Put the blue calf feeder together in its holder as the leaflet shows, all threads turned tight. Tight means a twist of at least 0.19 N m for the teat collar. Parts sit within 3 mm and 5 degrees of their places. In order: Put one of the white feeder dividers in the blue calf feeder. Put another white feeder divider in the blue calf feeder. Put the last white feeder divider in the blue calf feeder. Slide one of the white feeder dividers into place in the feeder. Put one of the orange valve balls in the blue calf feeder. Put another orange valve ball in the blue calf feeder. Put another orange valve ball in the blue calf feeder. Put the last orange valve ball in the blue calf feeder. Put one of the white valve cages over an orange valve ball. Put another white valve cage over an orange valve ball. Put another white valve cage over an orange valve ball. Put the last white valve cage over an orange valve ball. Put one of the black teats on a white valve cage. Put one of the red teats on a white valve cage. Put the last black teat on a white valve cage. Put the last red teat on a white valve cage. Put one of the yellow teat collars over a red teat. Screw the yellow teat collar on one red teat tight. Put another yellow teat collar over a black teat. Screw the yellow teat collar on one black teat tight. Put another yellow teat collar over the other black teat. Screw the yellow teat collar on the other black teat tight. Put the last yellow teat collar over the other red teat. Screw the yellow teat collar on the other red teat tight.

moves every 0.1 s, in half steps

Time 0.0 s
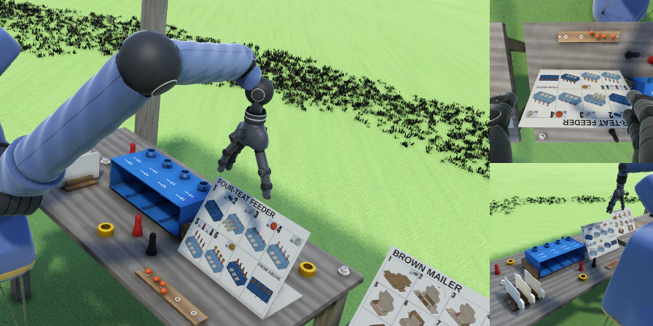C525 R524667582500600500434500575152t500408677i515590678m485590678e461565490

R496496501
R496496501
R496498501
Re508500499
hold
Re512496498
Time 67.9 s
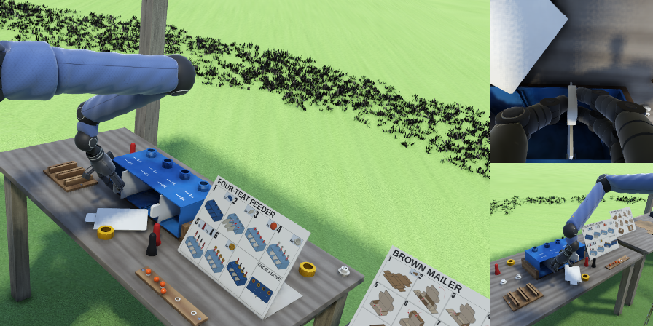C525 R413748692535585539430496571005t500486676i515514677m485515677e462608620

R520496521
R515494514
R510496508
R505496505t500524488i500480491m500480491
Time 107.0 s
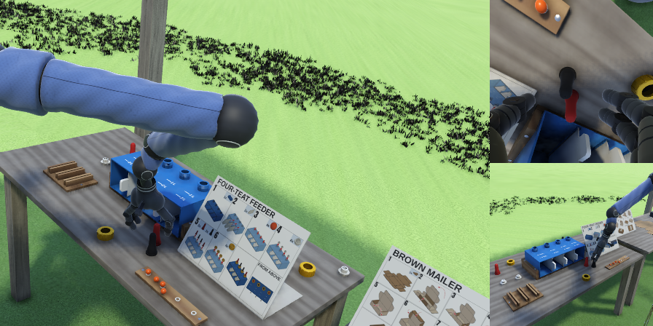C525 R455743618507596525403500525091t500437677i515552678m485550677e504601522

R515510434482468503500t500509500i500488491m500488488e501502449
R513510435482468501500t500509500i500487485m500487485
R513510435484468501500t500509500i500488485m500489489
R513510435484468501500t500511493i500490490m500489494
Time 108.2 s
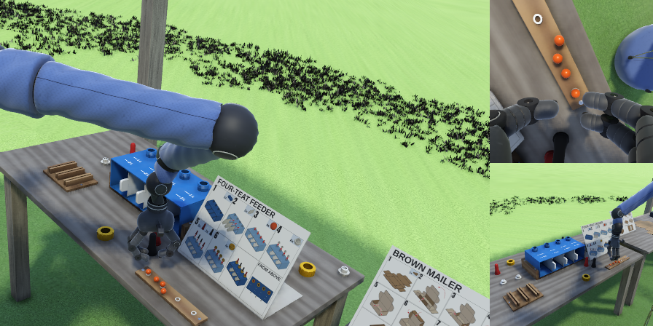C525 R462749587499600500403499474028t500472658i515523660m485523660e503601508

Rt500505499i500497499m500497499
Rt500501500i500499500m500499500
Rm500501500
Rt500499501i500501501
R498498500i500501500
Ri500501500
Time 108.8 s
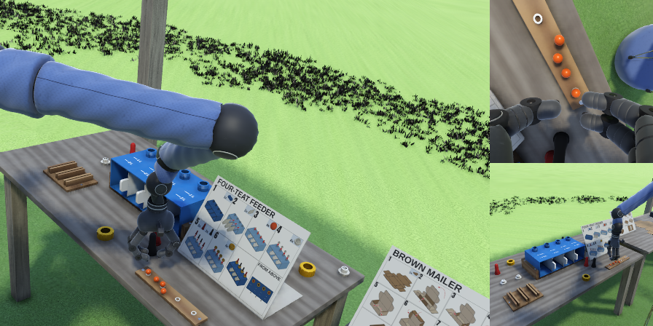C525 R462749588499600500403500475025t500475659i515523660m485523660e503601508

hold
hold
R496508499
R494522499
R492542501e501512530
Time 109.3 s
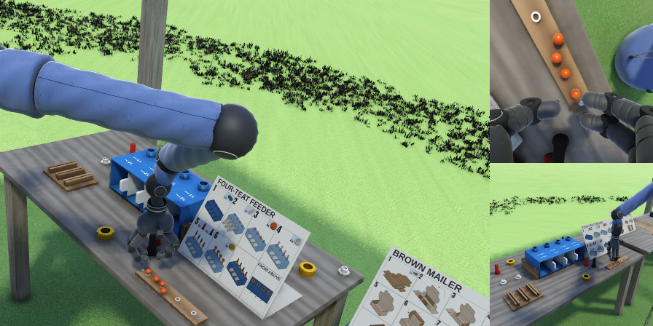C525 R461752588500600500403500475025t500475659i515523660m485523660e503602510

R490556502
R490558502
R494552499e497530519
R495534497e497526505
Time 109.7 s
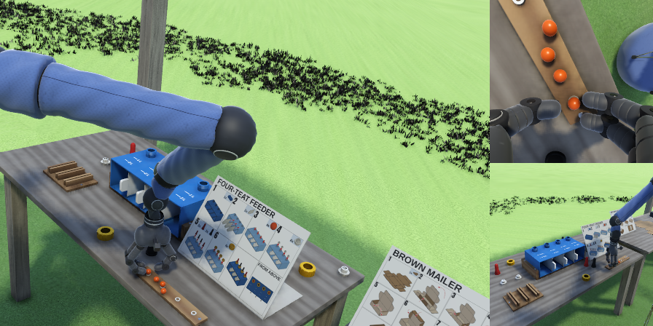C525 R460765588499600500403499475025t500475659i515523660m485523660e503607518

R497516496
hold
R498500500
Rm500501502
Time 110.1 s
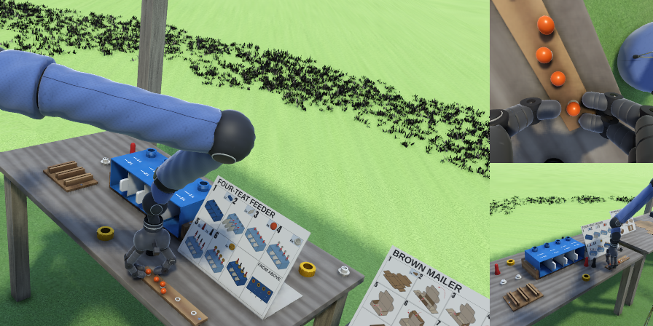C525 R460767588499600500403500475024t500475659i515523660m485522659e503608518

hold
Rt500505500i500496500m500498502
Ri500495500m500497501
Rm500496501
Rt500503500i500495500m500497501
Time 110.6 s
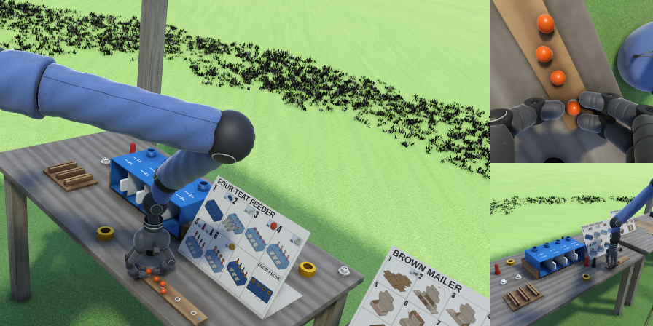C525 R460767588499600500403499475016t500480658i515519660m485519659e503608518

Rt500503500i500495500m500497501
Ri500495500m500497501
Rt500503500i500495500m500497501
Rt500499500i500501500m500497501
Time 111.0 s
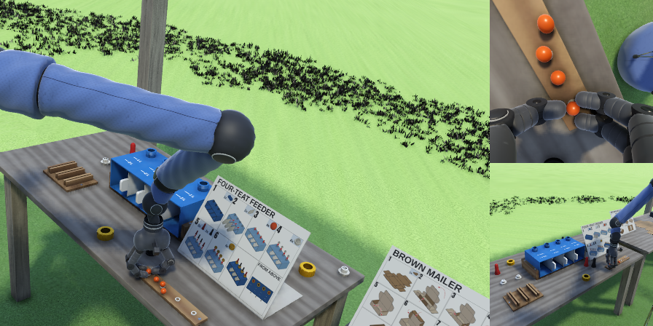C525 R460767588499600500403499475010t500482659i515514660m485515659e503608518

Ri500501500m500496501
hold
Rm500497501
Rm500497501
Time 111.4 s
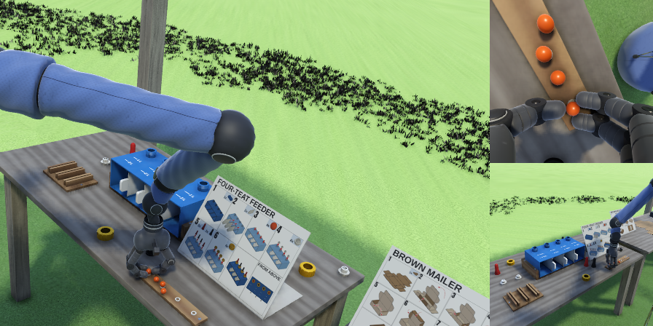C525 R460767588499600500403499475009t500481658i515515660m485511659e503608518

Rm500497501
Rm500496501
Rt500501500m500501501
Rt500503500i500498500m500501500
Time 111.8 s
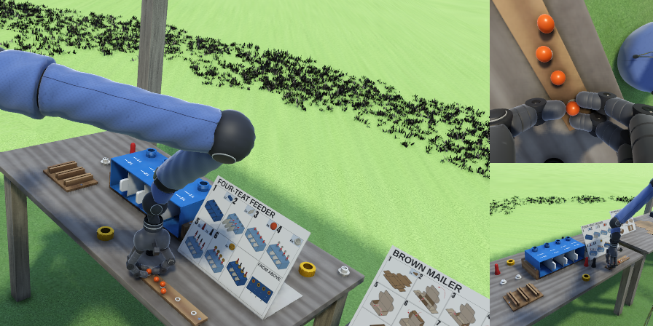C525 R460767588499600500403500475008t500481658i515515660m485509660e503608518

Rt500504499i500497499m500500499
hold
Rt500503499i500497499m500498499
hold
hold
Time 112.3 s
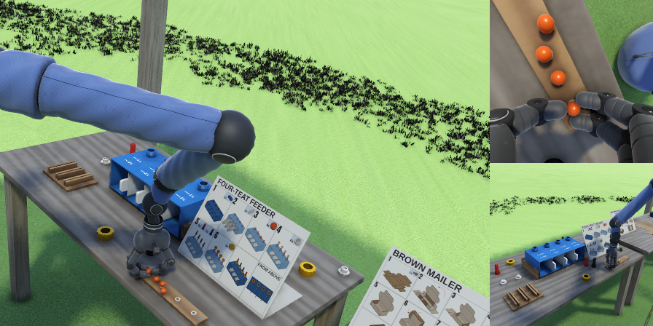C525 R460767588500600500403500475006t500483658i515515659m485509659e503608518

R498484498
R498464498
R497436505
R494416513
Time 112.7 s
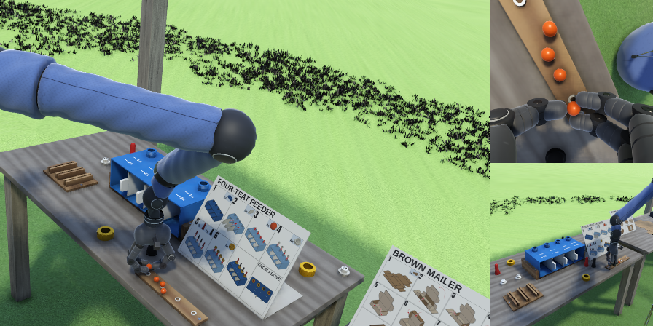C525 R460760589499600501403500475005t500484658i515515660m485508659e503606514

R493408528
R491408542
R490416557e503476530
R488426571
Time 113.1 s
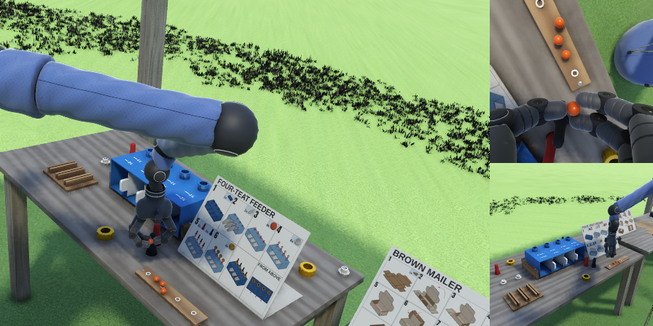C525 R458741597499600501403500475005t500484658i515515660m485508659e504601515

R484440582
R483450588t500503499i500496499
R482462594
R482472596e492494595
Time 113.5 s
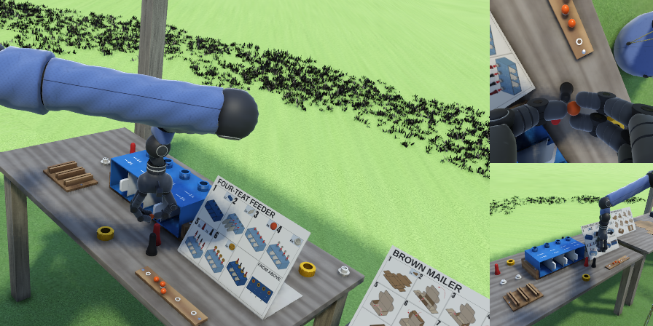C525 R456731616499600500403499475005t500484658i515514660m485508659e504599531

R481478599e489492597
R481482601t500502499m500499500e486494594
R480486597e483500588
R482486596e479498589
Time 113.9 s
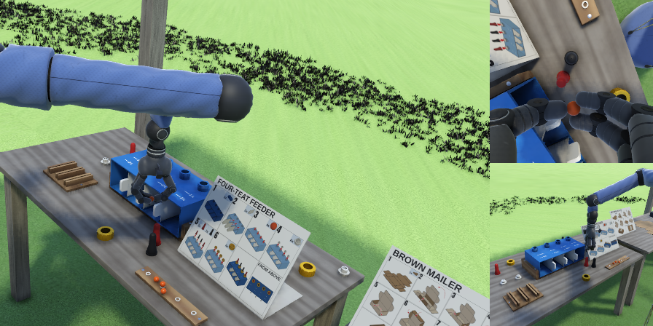C525 R452727638499600500403499475005t500484658i515514660m485508659e500597553

R483486600
R483486598
R481486599
R481486599e466500585
